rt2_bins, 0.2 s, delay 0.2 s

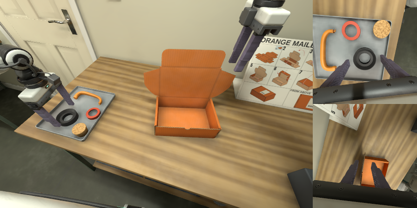R 586 -204 1053, 0 0 -100, -100 -10 0, 44. L 424 459 851, 0 0 -100, -100 -10 0, 105. Base. Head 9 49. Camera 147 11 1296, 65 10 -75, 15 -99 0

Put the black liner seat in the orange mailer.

0 128 128 128 128 128 128 167 129 128 122 128 128 128 45 128 128 128 128 128
